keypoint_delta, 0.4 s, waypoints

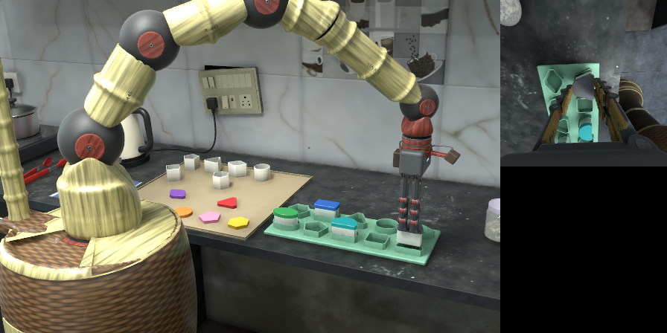R 347 615 1243, -1 100 0, -47 0 -88, 46. Camera 709, -2 35 94, 100 5 0

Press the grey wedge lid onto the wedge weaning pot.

R500511501496499491505499508
